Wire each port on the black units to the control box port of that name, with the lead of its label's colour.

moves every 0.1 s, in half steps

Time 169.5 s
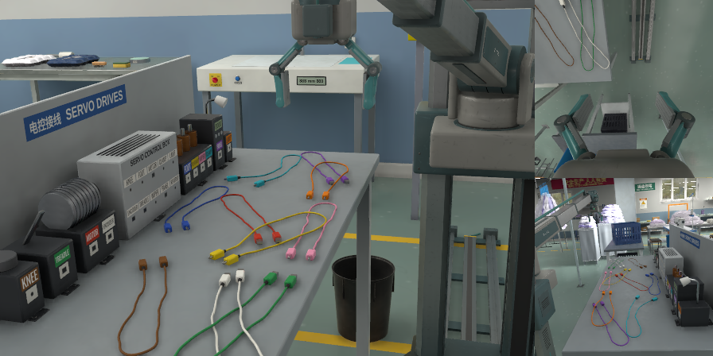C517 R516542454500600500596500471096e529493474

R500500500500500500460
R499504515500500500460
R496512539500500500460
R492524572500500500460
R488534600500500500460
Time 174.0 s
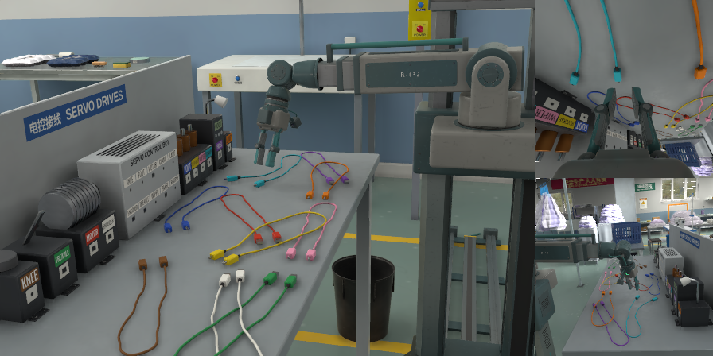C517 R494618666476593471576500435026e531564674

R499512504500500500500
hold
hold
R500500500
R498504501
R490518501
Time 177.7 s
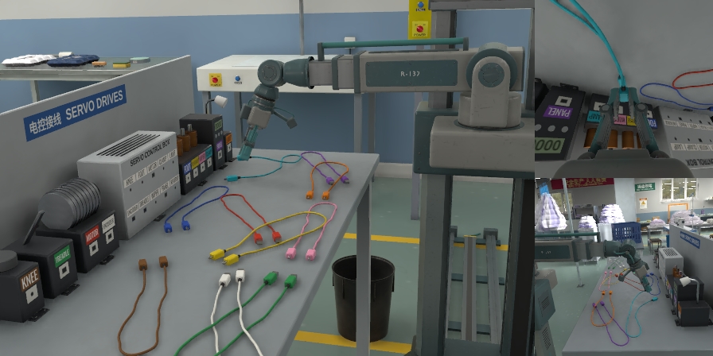C517 R480617681463593496509500400014e526563675

R467504529500550500500
R467506529502548499500
R465508528502546499500
R455514531500540500500
R447520532500532500500
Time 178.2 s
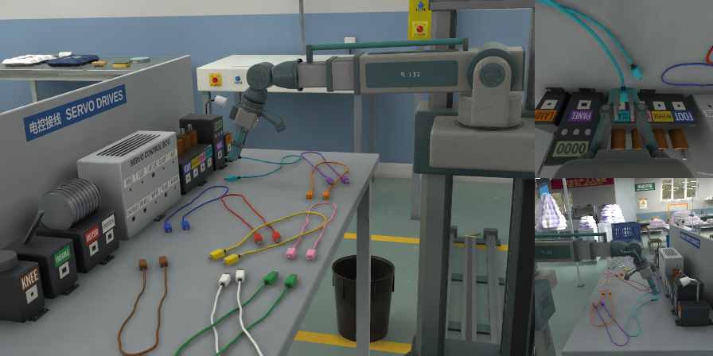C517 R473618687464593509477500403014e518564674

R447526530500520500500
R452528522
R468520512
hold
R494504502
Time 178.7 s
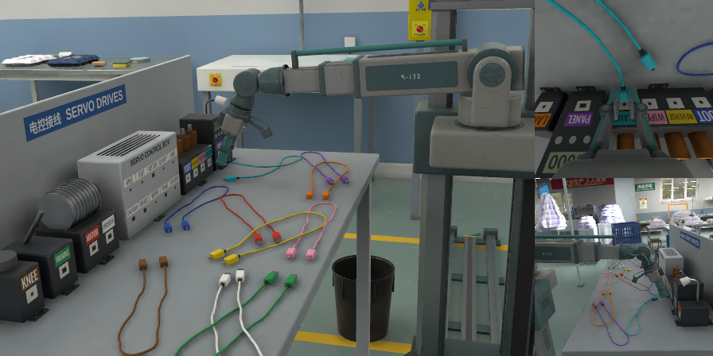C517 R465622690464593511471500404014e509568677

hold
hold
hold
hold
hold
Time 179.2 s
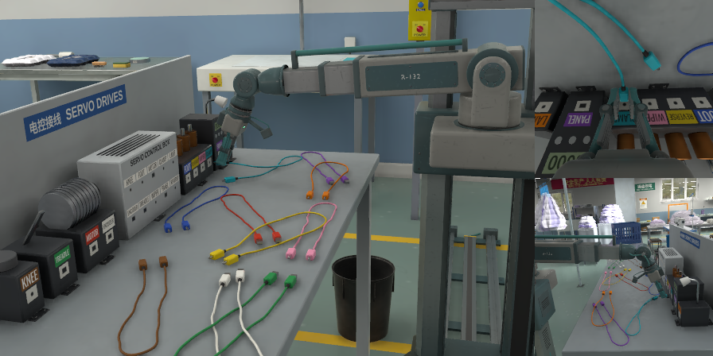C517 R465623690464593511471500404014e509568677

hold
hold
R498500501
R494500502
R490500503
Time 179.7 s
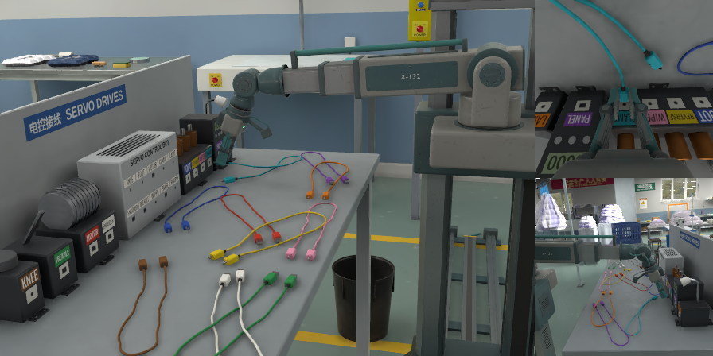C517 R465623691464593511471500404014e509568677

R487500504
R485500505
R485500505
R485500505
R484500503
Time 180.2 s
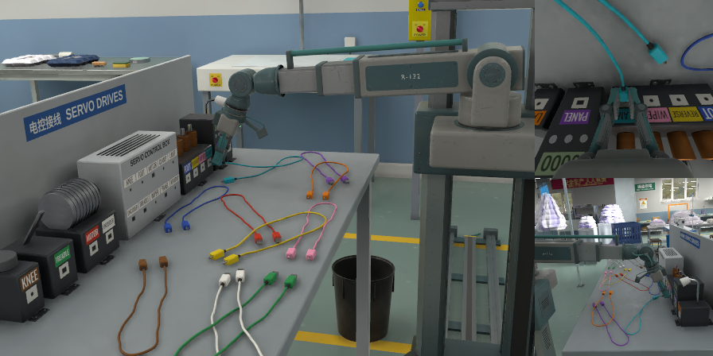C517 R462623691464593511471500404014e506568678

R484500503
R484500503
R480500504501500504500
R481500506
R483500506
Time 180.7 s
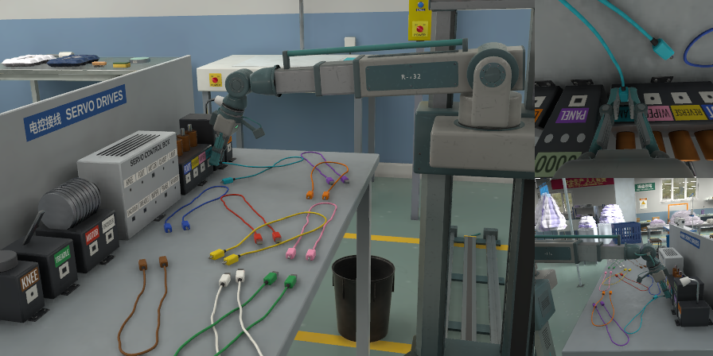C517 R460623692465593511471500404014e504568678

R487500504
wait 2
R494500502
R500500500501500502500
R502500499
hold
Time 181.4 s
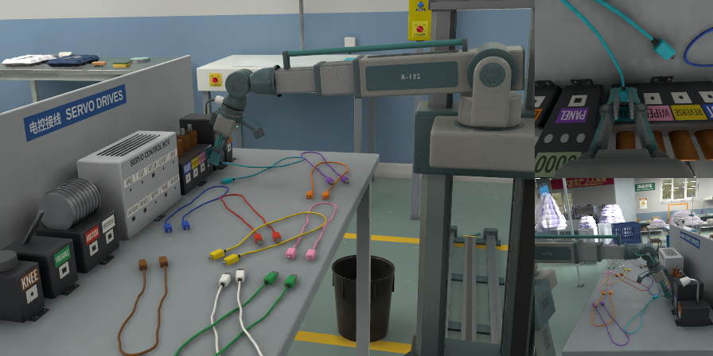C517 R460623692464593511471500404014e504568678

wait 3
R504498499
hold
hold
R504498499499500498512
hold
hold
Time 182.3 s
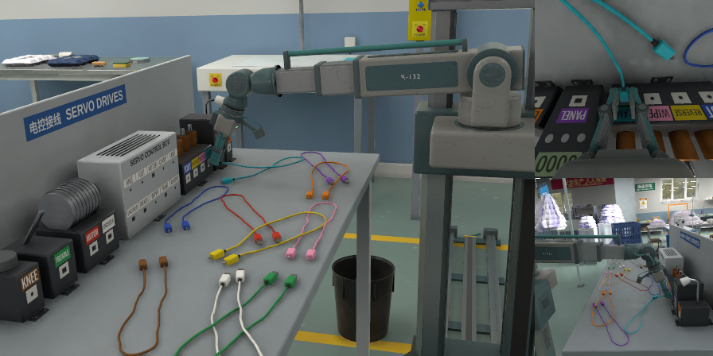C517 R460623692464593511471500404021e505568678

hold
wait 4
R498502501
hold
hold
R511478494
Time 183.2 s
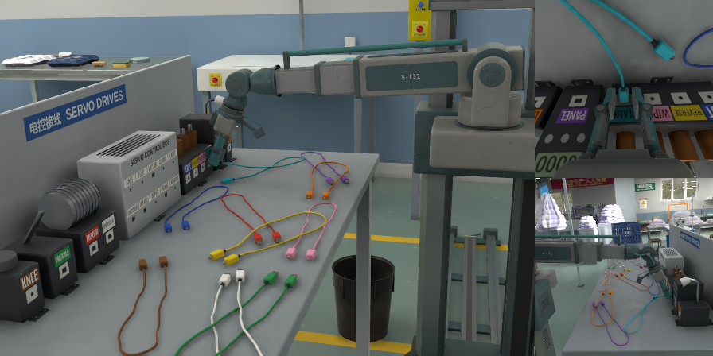C517 R460623692465593511471500404026e504568678

R522458484
R534444455500498500500
R538446423501496502500
R534462392500490500500
R526478374500484500500
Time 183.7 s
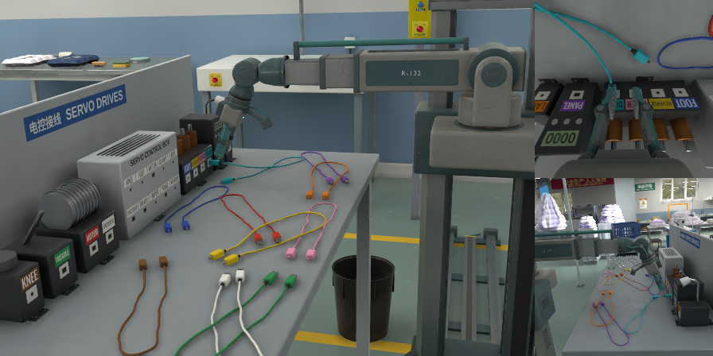C517 R466614682464593510473500404026e511561670

R519492364500476500500
R515500358498470501500
R515504357498464501500
R515504357498462501500
R515506357500462500500
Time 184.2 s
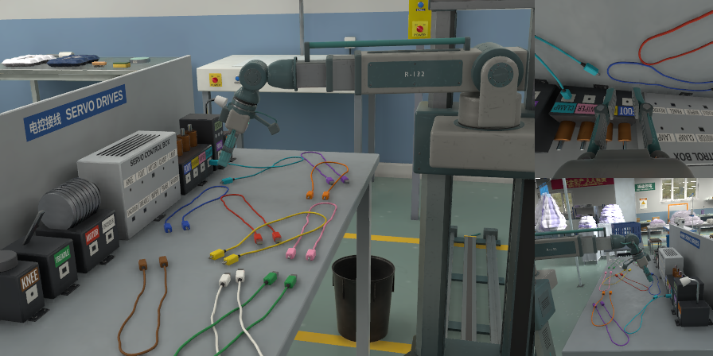C517 R469613654463593503493500400026e515560650

R515504357500460500500
R515504357500460500500
R513504357497460499500
R513506357497462499500
R513506357497462499500
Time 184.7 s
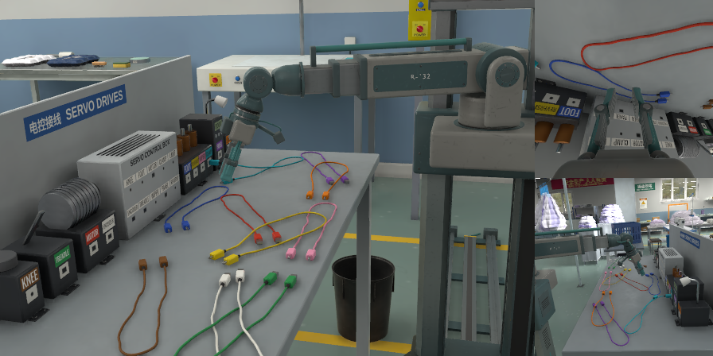C517 R471614628463593494517501402026e517561631

R515504357500462500500
R515504357498460501500
R515504357498460501500
R513504357498460501500
R513504357500462500500
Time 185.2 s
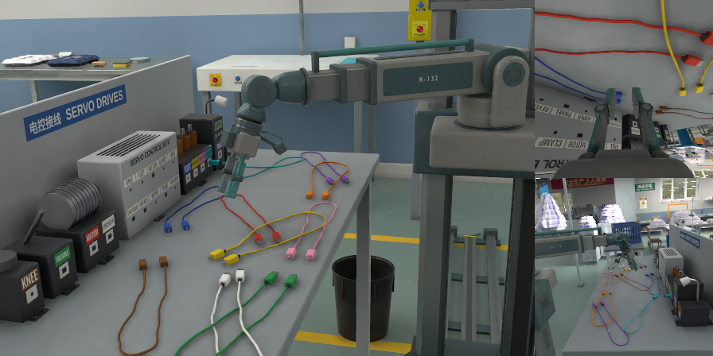C517 R474615596466593483545500411026e517562612

R513504357500462500500
R513504357500462500500
R513504357497464499500
R513506359497468499500
R513508363497474499500
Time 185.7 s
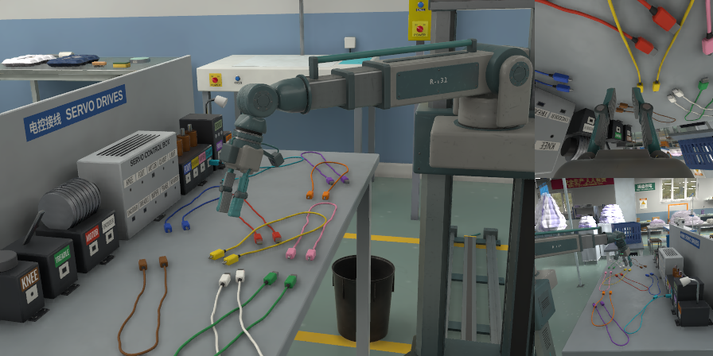C517 R476616568472593476566500425026e515563591

R512514376500480500500
R510522394500486500500
R507532424
R504538453
R503530478
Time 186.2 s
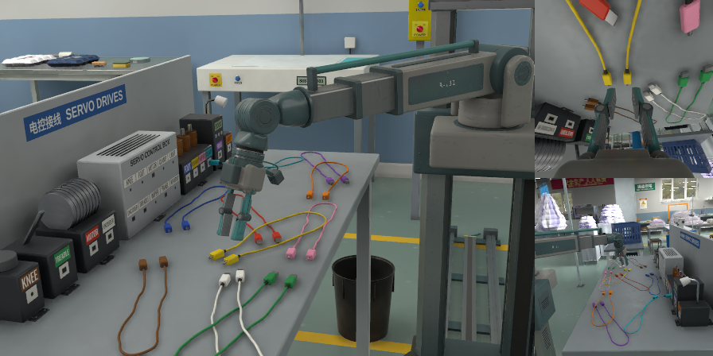C517 R478620549475593473573500432026e514567575

R501518491
hold
hold
hold
hold
R500518500
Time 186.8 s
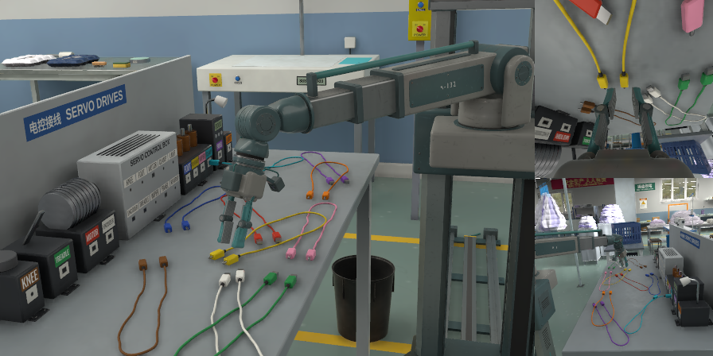C517 R478623547475593473573500432026e514569574

R502538499
R502548499
R502542499
R501528502
R500514500
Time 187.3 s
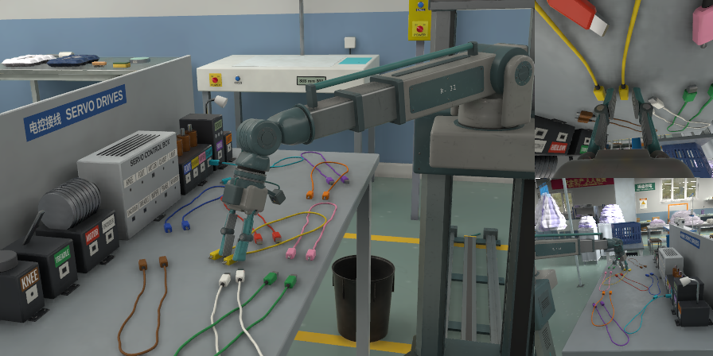C517 R478630547475593473573500432026e515575574

hold
R500500500500500500474
hold
hold
hold
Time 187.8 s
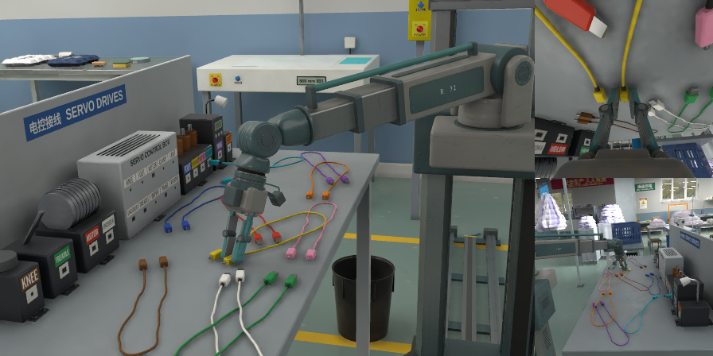C517 R478631547475593473573500432015e515575574

hold
hold
hold
hold
R500480500
R500456500
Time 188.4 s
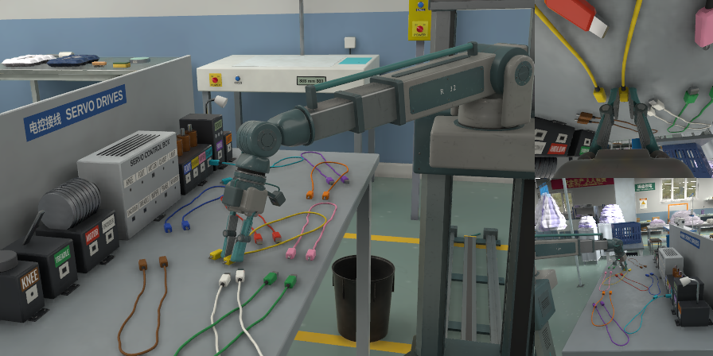C517 R478631547475593473573500432014e515575574

R500422500500502500500
R499398504500506500500
R500382519500512500500
R498380539500518500500
R494400573500526500500
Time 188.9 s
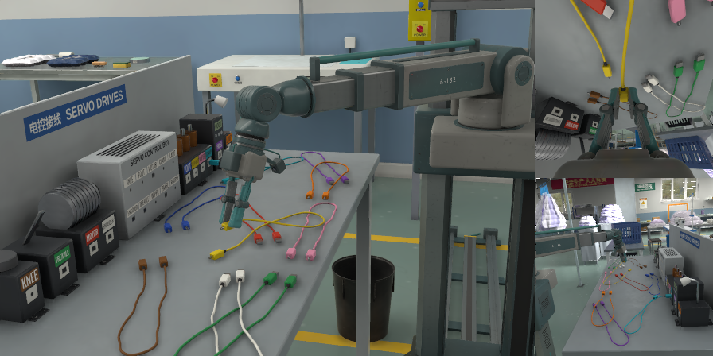C517 R478614548474593474571500429014e515559576

R490428604500532500500
R487462628500536500500
R486486639500538500500
R485500643500540500500
R485506643501540502500
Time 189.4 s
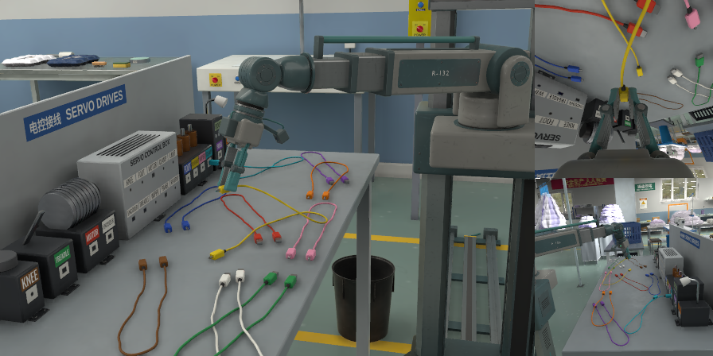C517 R476602573468593481551499414014e517551593

R486506645501542502500
R486508645502540499500
R486508645502540499500
R485508643502540499500
R485506643502542499500
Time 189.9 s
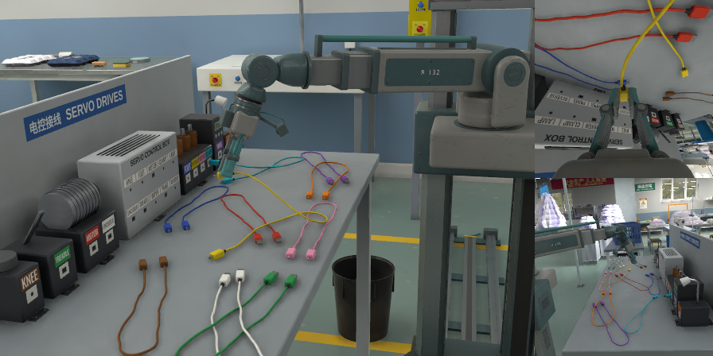C517 R474604599464593489528500404014e518552613

R484506644500542500500
R484506646500540500500
R484508646500540500500
R486508645502540499500
R485508643502540499500
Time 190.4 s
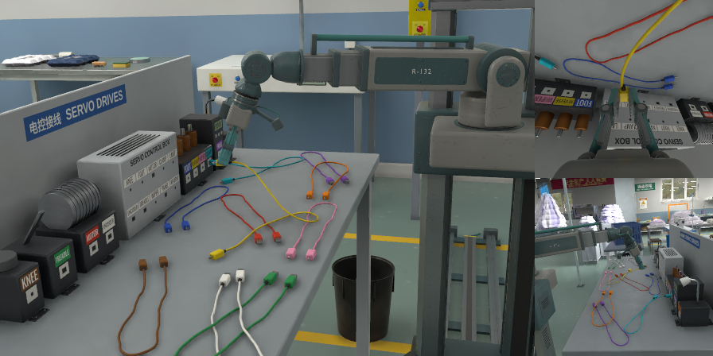C517 R470605631463593500497499400014e516554632

R484510644503538501500
R478516641503534501500
R471532631502528499500
R462548615500522500500
R457564588500514500500
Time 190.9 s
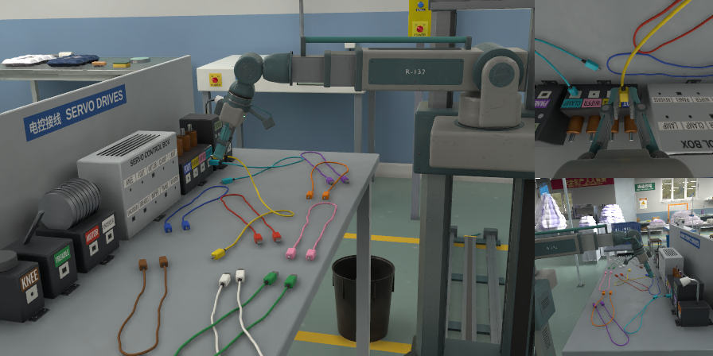C517 R466610658464593509475500403014e511557650

R456570558
R462566533
R468556517
R480536509
hold
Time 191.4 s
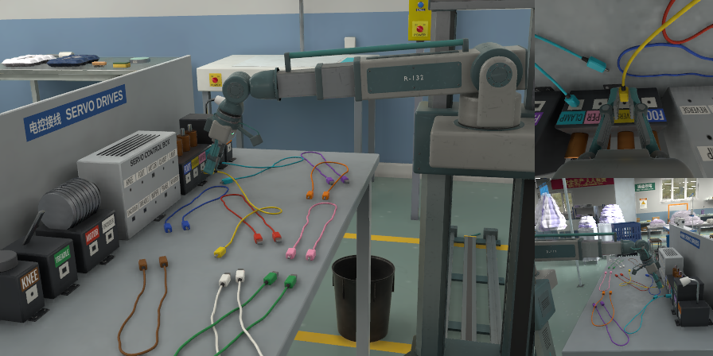C517 R458622666464593510472500404014e504568657

hold
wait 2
R497502499
R494502500
R490502501
R487502504
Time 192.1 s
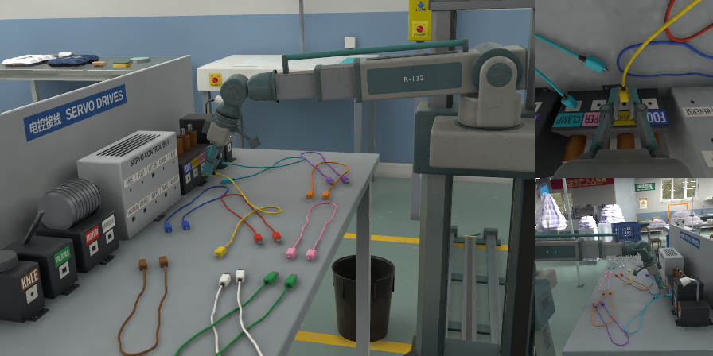C517 R457623667464593510472500404014e502568657

R485500505
R485500505
R485500505
R485500505
R485500505
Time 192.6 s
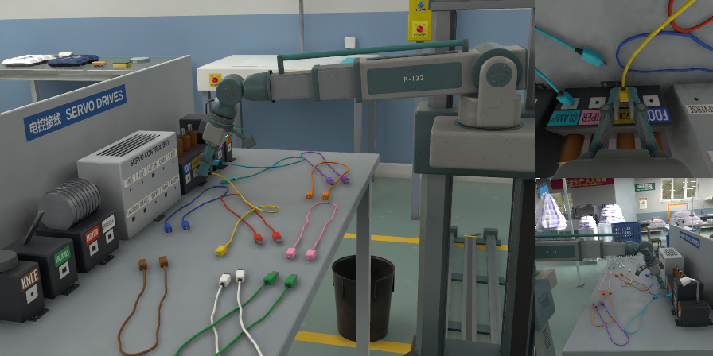C517 R455623668464593510472500404014e499568658

R482500504
R480502504501500504500
R478502505
hold
hold
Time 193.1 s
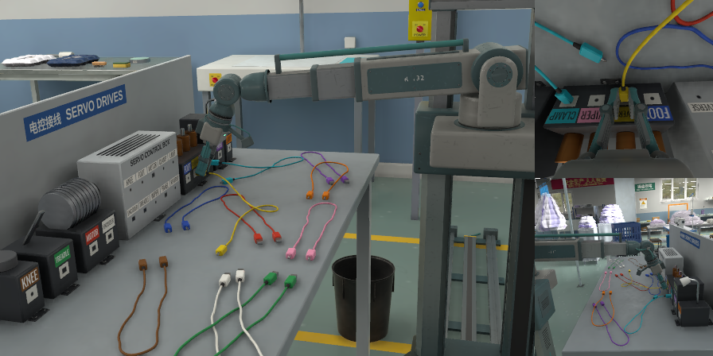C517 R453623668464593511471500404014e498568658

hold
R494502500501500502500
R499502498
R502500499500500500500
hold
R502500499
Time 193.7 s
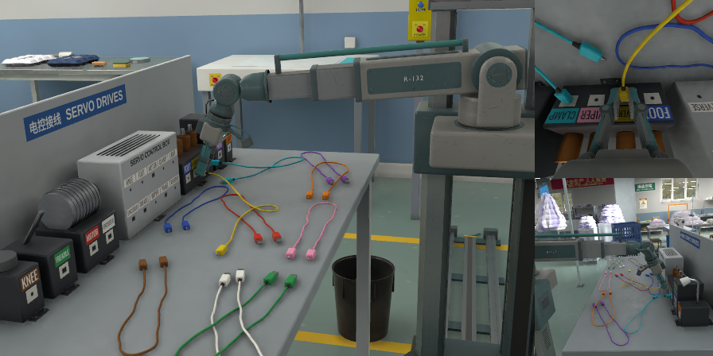C517 R453623668464593511471500404014e498568658

hold
hold
R502500499500500500512
hold
hold
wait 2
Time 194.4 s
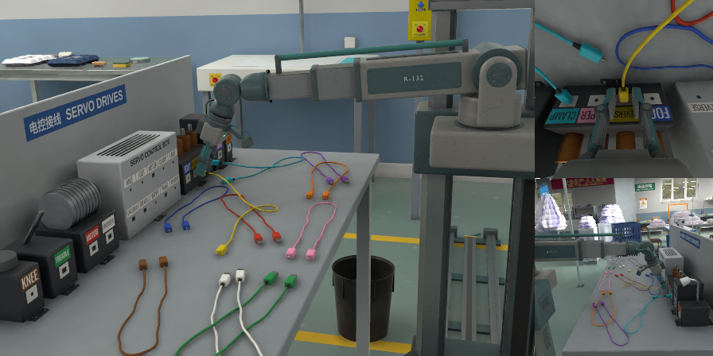C517 R453623668464593511471500404026e498568658

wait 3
R512478492
R525456481
R538444448500494500500
R542446415500486500500
R537466387500472500500
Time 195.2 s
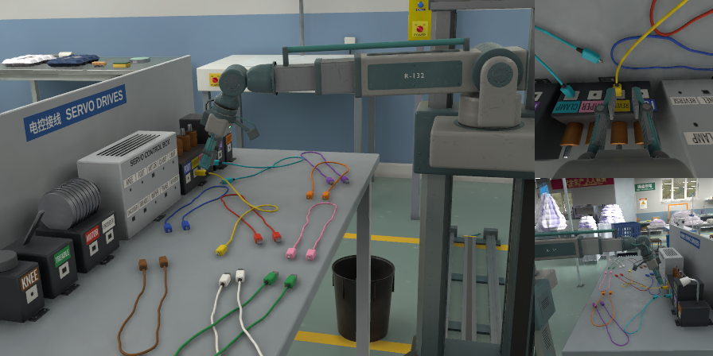C517 R458615661464593510474500403026e503562653

R530482379500462500500
R523494381500454500500
R519502389500450500500
R516504392500448500500
R515504396500448500500
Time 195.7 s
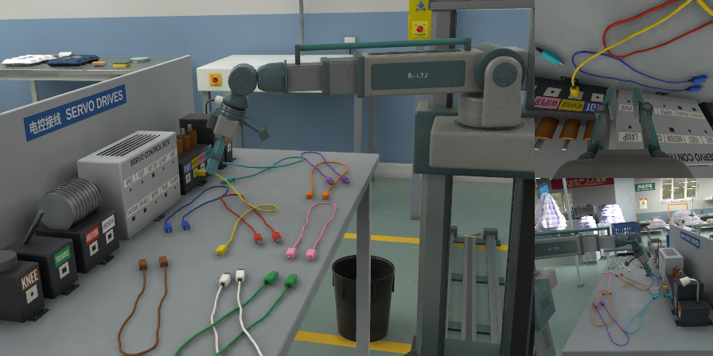C517 R463614638462593499504501400026e509561639

R515504396498448501500
R515504396497448499500
R513504397497448499500
R513504397500448500500
R513504397500448500500
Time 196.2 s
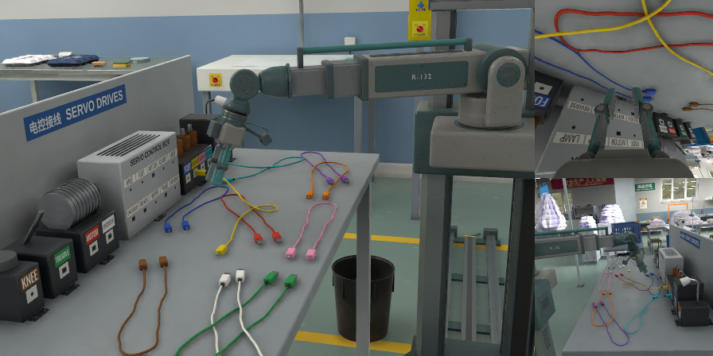C517 R465614617466593486539500408026e510561628

R515504396500448500500
R513504397498448501500
R513504397498448501500
R513504397498450501500
R513504397499450498500
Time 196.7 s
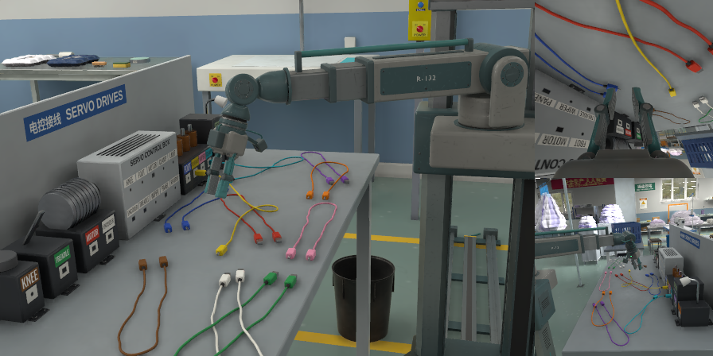C517 R467615599472593475566500425026e508562616

R512504395499450498500
R512504395500448500500
R515506390500448500500
R515508384500450500500
R515514384500460500500
